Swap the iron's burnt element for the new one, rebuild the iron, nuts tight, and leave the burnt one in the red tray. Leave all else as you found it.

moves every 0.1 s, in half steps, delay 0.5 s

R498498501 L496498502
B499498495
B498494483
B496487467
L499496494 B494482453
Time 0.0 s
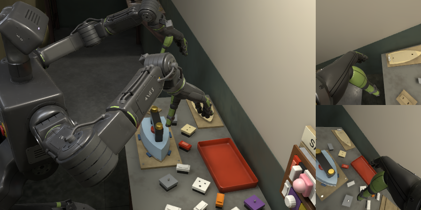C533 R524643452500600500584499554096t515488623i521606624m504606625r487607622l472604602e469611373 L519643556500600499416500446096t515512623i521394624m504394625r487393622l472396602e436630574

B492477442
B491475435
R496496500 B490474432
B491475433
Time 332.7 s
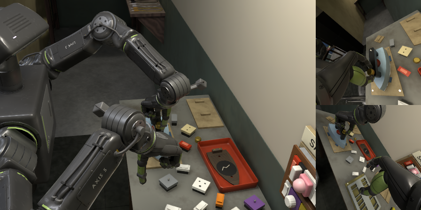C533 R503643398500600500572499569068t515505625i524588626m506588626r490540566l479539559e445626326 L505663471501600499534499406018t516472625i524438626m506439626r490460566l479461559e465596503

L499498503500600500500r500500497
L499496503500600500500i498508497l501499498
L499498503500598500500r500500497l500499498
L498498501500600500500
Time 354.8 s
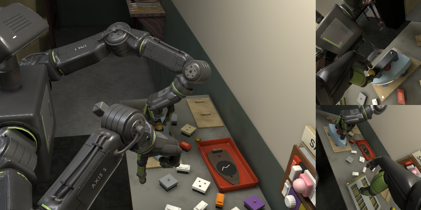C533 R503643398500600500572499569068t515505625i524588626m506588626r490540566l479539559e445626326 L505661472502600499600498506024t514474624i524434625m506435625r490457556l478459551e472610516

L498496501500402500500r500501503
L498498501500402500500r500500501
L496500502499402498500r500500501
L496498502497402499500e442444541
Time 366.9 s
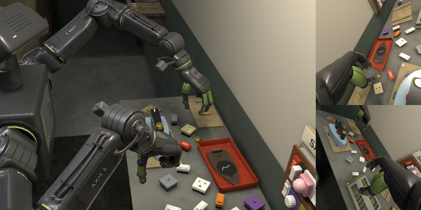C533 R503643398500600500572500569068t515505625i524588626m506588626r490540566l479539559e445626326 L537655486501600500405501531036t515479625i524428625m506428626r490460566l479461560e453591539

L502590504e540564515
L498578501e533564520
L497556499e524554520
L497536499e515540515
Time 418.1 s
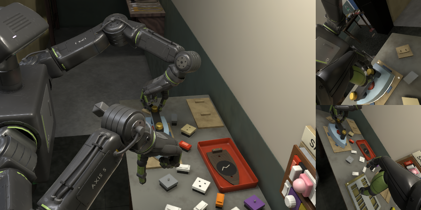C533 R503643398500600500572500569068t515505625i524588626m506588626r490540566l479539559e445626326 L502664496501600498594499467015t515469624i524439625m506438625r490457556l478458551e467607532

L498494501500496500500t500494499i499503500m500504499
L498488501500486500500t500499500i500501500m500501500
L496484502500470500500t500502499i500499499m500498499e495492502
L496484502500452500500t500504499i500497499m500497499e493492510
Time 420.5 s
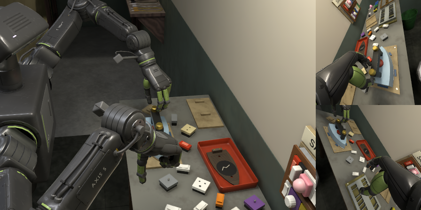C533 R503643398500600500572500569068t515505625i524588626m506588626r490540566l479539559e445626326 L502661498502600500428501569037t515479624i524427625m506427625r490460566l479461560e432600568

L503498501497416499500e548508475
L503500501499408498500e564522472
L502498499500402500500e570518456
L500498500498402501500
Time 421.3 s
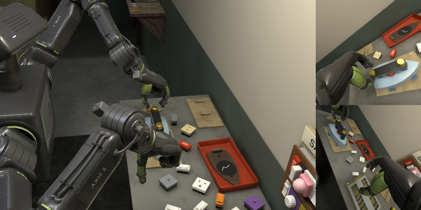C533 R503643398500600500572500569068t515505625i524588626m506589626r490540566l479539559e445627326 L502660497502600500414502450037t515479624i524427625m506427625r490460566l479461560e440584545

L499500503498402501500
L499500503500404500500e531518456
L498500501500410500500
L496502502500420500500
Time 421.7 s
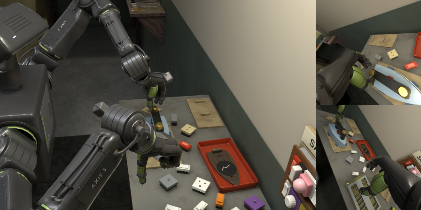C533 R503643398500600500572499569068t515505625i524588626m506588626r490540566l479539559e445626326 L502660496502600500471501404037t515479624i524427625m506427625r490460566l479461560e451584530

L497506503500438500500e512508477
L497512503498458501500e500490465
L496510502498476501500e494486466
hold
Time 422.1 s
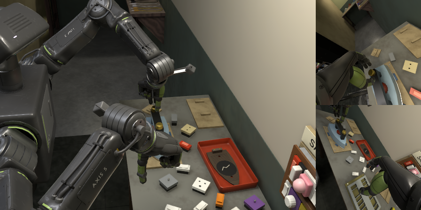C533 R503643398500600500572500569068t515505625i524588626m506588626r490540566l479539559e445626326 L502661496502600500534499406037t515479624i524427625m506427625r490460566l479461560e458589524

hold
L499498503
hold
hold
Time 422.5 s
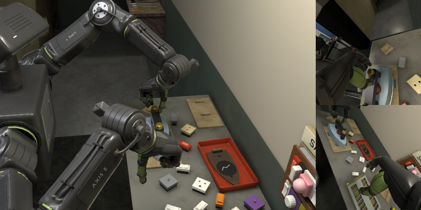C533 R503643398500600500572500569068t515505625i524588626m506589626r490540566l479539559e445626326 L502663496501600499569498428037t515479624i524427625m506427625r490460566l479461560e460590518

Lt500497500i500504500m500504500
L498500501502504499500
L498500501502506499500t500497500i500504500m500504500
L498498501500506500500t500497500i500504500m500504500e501504508
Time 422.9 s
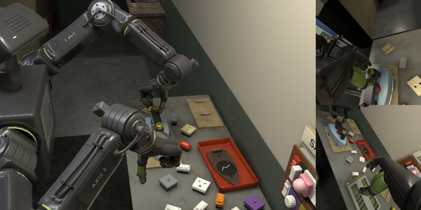C533 R503643398500600500572500569068t515505625i524588626m506588626r490540566l479539559e445626326 L502663496501600499571498429037t515479624i524427625m506427625r490460566l479461560e460590516

L497498503500506500500i500504500m500504500e504506514
L497500503500506500500t500498500i500504500m500504500e503506512
L499498503499506498500t500497500i500504500m500504500
L498498501499506498500i500504500m500504500
L498498501500516500500t500497500i500504500m500505500
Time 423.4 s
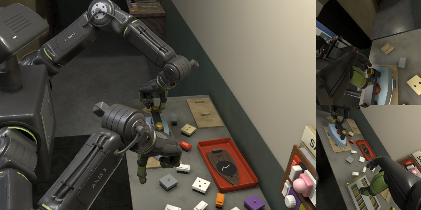C533 R503643398500600500572500569068t515505625i524588626m506588626r490540566l479539559e445626326 L502664496501600500569499428030t515476624i524431625m506431625r490460566l479461560e460590516

L498498501500530500500t500497501i500504500m500499500
L498498501500552500500t500497501i500499500
L498498501500572500500t500498500i500501500m500503499
L498500501500588500500t501493497i499505498m500507498r500500498l500500498
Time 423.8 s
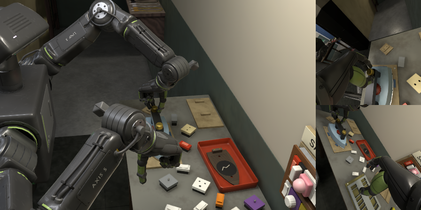C533 R503643398500600500572500569068t515505625i524588626m506588626r490540566l479539559e445626326 L502664496502600500565498424021t515473624i524437625m506436625r490460566l479461560e460590518

L496498502500596500500t501487495i499509497m500509497r500500497e481496556
L498498501500598500500t501485495i498509497m500509497l501500497e484514579
L499498503500598500500t500485496r500500497
L499496503499600498500r500500497l501500497
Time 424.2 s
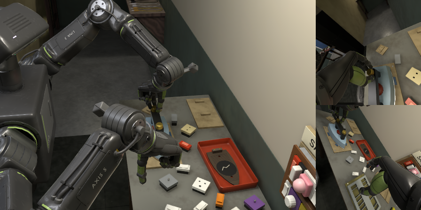C533 R503643398500600500572500569068t515505625i524588626m506588626r490540566l479539559e445626326 L502664496502600500546499411019t515471625i524438626m506436625r490460566l479461560e459589519

L498498501499600498500
L498498501500598500500t501484495r499500497l500500498e456520585
L499498503500598500500i499508498l500500498
L497498503500598500500r500499497l500500498e449542588
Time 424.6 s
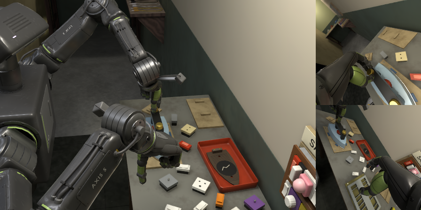C533 R503643398500600500572500569068t515505625i524588626m506588626r490540566l479539559e445626326 L502664497501600500468500405015t516470624i524440625m506439625r491460563l479461557e453589535

L497498503500596500500
L499498503500586500500t500484495r500499498l500499498
L499498503500574500500
L499498503498564501500e480532533
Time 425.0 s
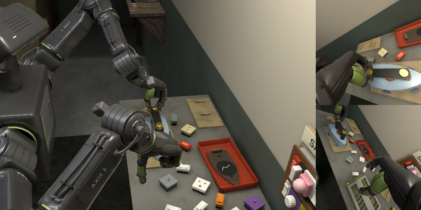C533 R503643398500600500572499569068t515505625i524588626m506588626r490540566l479539559e445626326 L502664497501600500416501445016t515470624i523440625m506439625r491460560l479461555e446592549

L500498504498558501500t500485495r499499499l500499499
L500498504498558501500
L499498503501558502500
L499498503501558502500r500498500l500499500
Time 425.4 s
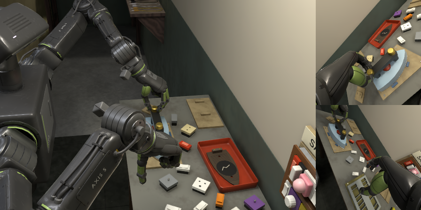C533 R503643398500600500572500569068t515505625i524588626m506588626r490540566l479539559e445627326 L502663497501600501402501520015t516470624i524440625m506439625r490459557l479460552e436604568

L500498504499558503500
L500498504498560501500
L499498503498560501500
L499498503499558503500e533520486
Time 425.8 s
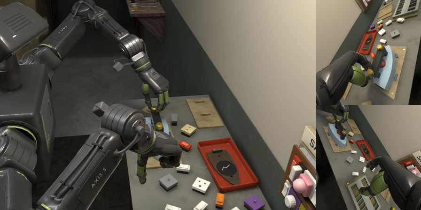C533 R503643398500600500572500569068t515505625i524588626m506588626r490540566l479539559e445626326 L502663497502600500421501562015t516470624i524439626m506439626r490458556l478459551e434611572

L501500502501558502500
L499498503501560502500
L499498503499560503500
L499500503500558504500e543510468
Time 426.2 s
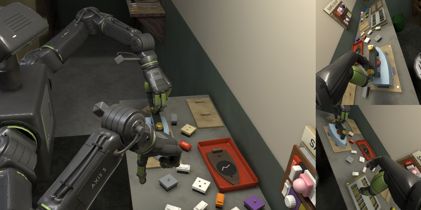C533 R503643398500600500572499569068t515505625i524588626m506588626r490540566l479539559e445626326 L502664497502600500456501590015t516470624i524439626m506439626r490457556l478458551e439619572

L499498503501558502500
L498498501501560502500t498486496
L498500501501558502500
L499498503501548502500e536498462
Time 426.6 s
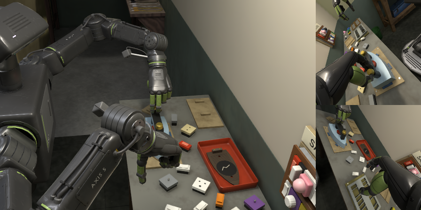C533 R503643398500600500572499569068t515505625i524588626m506588626r490540566l479539559e445626326 L502664497502600499493501600015t516469624i524439626m506439626r490457556l478458551e444621569

L498498501501536502500
L498498501501520502500
hold
hold
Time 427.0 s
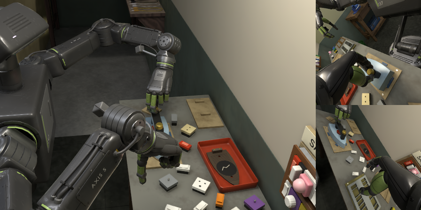C533 R503643398500600500572500569068t515505625i524588626m506588626r490540566l479539559e445626326 L502664497502600499542501591016t516470624i524439626m506439626r490457556l478458551e455625560

L498498501501512502500
L499498503501526502500
L499498503501540502500
L498498501503552501500e528498459
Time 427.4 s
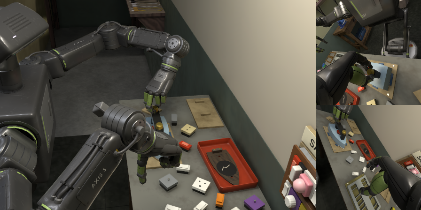C533 R503643398500600500572500569068t515505625i524588626m506588626r490540566l479539559e445626326 L502664497502600498561500580015t516470624i524439626m506439626r490457556l478458551e458624557

L498498501503558501500
L498498501501558502500t496486495
L498498501501558502500e521488458
L498498501503558501500e514464457
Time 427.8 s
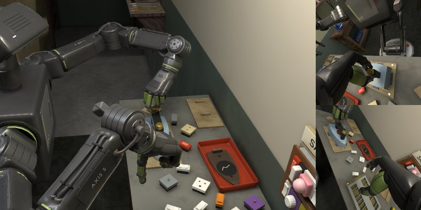C533 R503643398500600500572500569068t515505625i524588626m506588626r490540566l479539559e445626326 L502664497501600498571500571015t516469624i524439626m506439626r490457556l478458551e461625553

L500498500502560499500e508442453
L498498501501560502500e502432449
L499498503501558502500e499442452
L499498503502556499500e499456459
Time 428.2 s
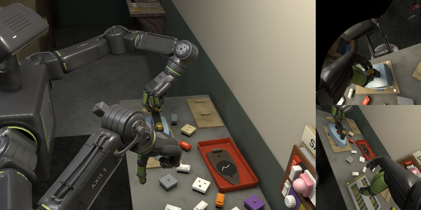C533 R503643398500600500572500569068t515505625i524588626m506588626r490540566l479539559e445626326 L502664497501600498593500536015t517469624i524439626m506439626r490457556l478458551e467624545

L497498503502546499500e498470470
L499496503501532502500
L499496503501518502500e501490487
hold
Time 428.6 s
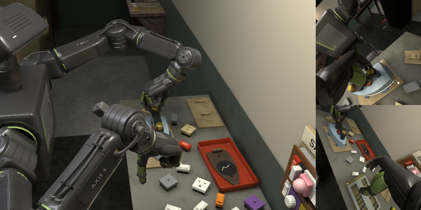C533 R503643398500600500572499569068t515505625i524588626m506588626r490540566l479539559e445626326 L502664496501600499600499492015t515469624i524438626m506440625r490457556l478458551e468611535

Lt495486496i499511496
hold
L499496503502498499500t496490497i499508497m500505498
L499490503502490499500t499496499i499502499m500502499
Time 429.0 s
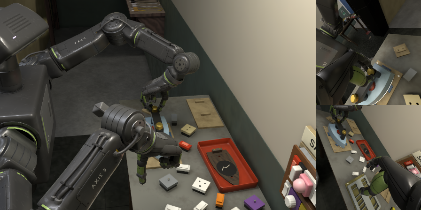C533 R503643398500600500572500569068t515505625i524588626m506588626r490540566l479539559e445626326 L502664496501600498593499463015t516469624i524438626m506440625r490457556l478458551e467607531

L499484503500478500500t501501500i499498500m500499500
L499482503500458500500t501503500i499497500m500497500
L497484503500438500500t501505499i499495500m500496499e492496517
L496492502500422500500t500509500i500489500m500489499r500502503l501502502e486494528
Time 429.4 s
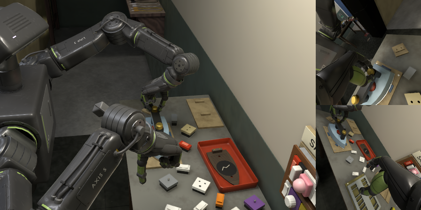C533 R503643398500600500572500569068t515505625i524588626m506588626r490540566l479539559e445626326 L502664496501600499592499462015t516470624i525439626m506440625r490457556l478458551e467607531

L497496499500408500500t500506501i500492500r500501503l500501503
L498498501500402500500t499503501m501494500r500502506l501502506e476522570
L497500503500400500500r500501503l500501504e470540585
L496500502500400500500i500501500r500500502e461546589
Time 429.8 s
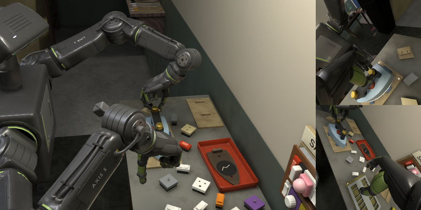C533 R503643398500600500572500569068t515505625i524588626m506588626r490540566l479539559e445626326 L502662496502600499599498485021t516472624i524436626m505436626r490457556l478458551e467607532

L496498502500402500500r500500502l500500502e452542584
L496496502499400498500
L498498501499400498500r500500502
L498498501497402499500r500500502l501500501e430476550
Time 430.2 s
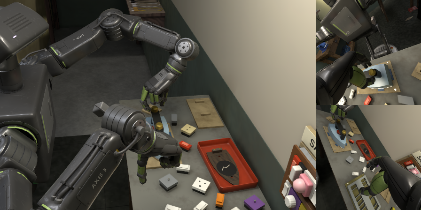C533 R503643398500600500572500569068t515505625i524588626m506589626r490540566l479539559e445626326 L502661497502600500580498560036t515478624i523427626m506427625r490459562l478461556e461610547

L496498502498402501500l501500501
L496498502500404500500
L497498499500408500500r500501501l500500501e445444504
L497496499497414499500
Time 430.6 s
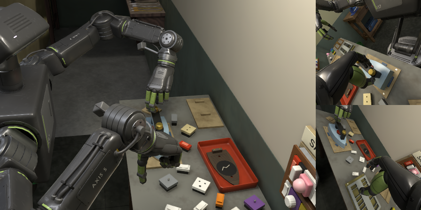C533 R503643398500600500572500569068t515505625i524588626m506588626r490540566l479539559e445627326 L502661497501600501526499596036t515478624i523428626m506427625r490459563l478461558e452615560

L497496499499422498500e462418469
L499498498500426500500
L500502500498428501500
L498506501498434501500e493438444
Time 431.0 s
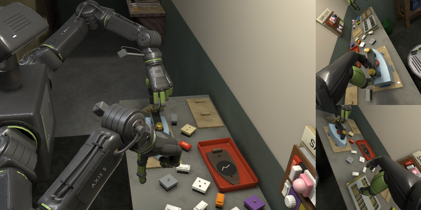C533 R503643398500600500572500569068t515505625i524588626m506588626r490540566l479539559e445626326 L502661498501600501455499589036t515478624i523428626m506427625r490459565l479461559e438609569

L498508501500450500500e505472467
L501510502500468500500e514496487
L501508502500484500500e509502496
L501502502500494500500
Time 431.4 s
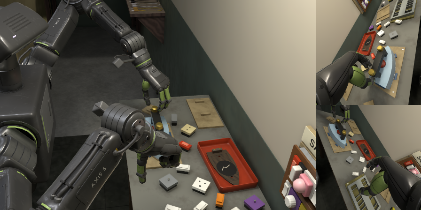C533 R503643398500600500572500569068t515505625i524588626m506588626r490540566l479539559e445626326 L502661497501600500410501544036t515478624i523428626m506427625r490460566l478461560e429587559

hold
hold
hold
hold
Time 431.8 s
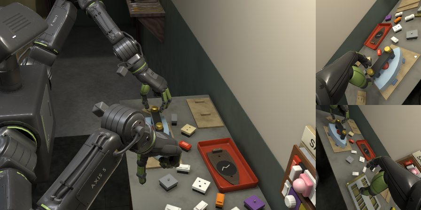C533 R503643398500600500572500569068t515505625i524588626m506589626r490540566l479539559e445626326 L502663497501600500402501519036t515478624i523428626m506427625r490460566l478461560e430584554

L499500503
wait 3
L500498500499502498500t500495500i500506500m500505500
L500498500499504498500e504514514
L501498502500506500500t500495500i500506500m500505500e506520519
L500500504500506500500t500496500i500506500m500505500e504518518
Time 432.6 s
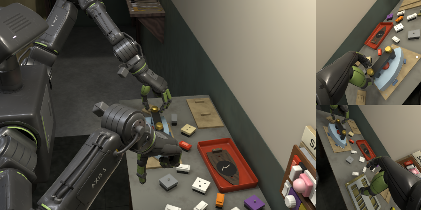C533 R503643398500600500572500569068t515505625i524588626m506588626r490540566l479539559e445627326 L502663497501600500402501518036t515478624i523428626m506427625r490460566l478461560e430584554

L499500503500506500500t500496500i500506500m500505500e503518516
L498498501500506500500t500496500i500506500m500505500e502518514
L498498501500504500500t500501500i500506500m500505500e502516514
L499498503500506500500i500501499m500505500e503518516
L499498503500514500500t500498500i500503499m500501500e503528523
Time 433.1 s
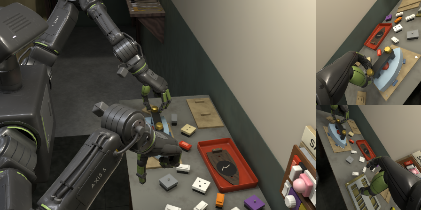C533 R503643398500600500572499569068t515505625i524588626m506588626r490540566l479539559e445626326 L503663497501600500402501522025t515473624i523434626m506432625r490460566l478461560e431587557

L498500501500522500500t500490498i499506498m500502499r500500499l501500499e505540531
L498498501499534498500t501484496i499509498m500504498r500500497l501500497e503556538
L499498503499546498500
L499498503500550500500m499505498r500500497l501500497
